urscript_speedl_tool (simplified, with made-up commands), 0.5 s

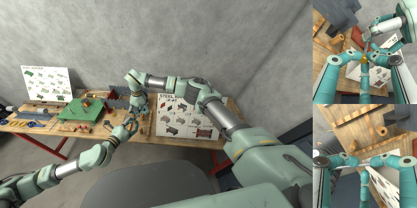R -100 517 431, 0 100 1, 84 0 55, 24, tips 0 -20 132, 17 10 132, -17 10 132. L -128 509 358, 41 24 88, 9 -97 22, 10, tips 0 11 145, 12 -8 145, -13 -7 145. Base. Camera 1522, 0 72 69, 100 0 0

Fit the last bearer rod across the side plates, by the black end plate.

right: speedl(in_tool([0.001, 0.001, -0.104, 0.00, 0.00, 0.00]), a=5)
right: rq_move(212)
right: set_thumb([0.000, 0.000, 0.000])
right: set_index([0.002, 0.000, 0.000])
right: set_middle([0.000, 0.000, 0.000])
left: speedl(in_tool([0.000, 0.000, 0.000, 0.00, 0.00, 0.00]), a=5)
left: rq_move(189)
left: set_thumb([0.000, 0.000, 0.000])
left: set_index([0.000, 0.000, 0.000])
left: set_middle([0.000, 0.000, 0.000])
set_base([0.000, 0.000, 0.000])
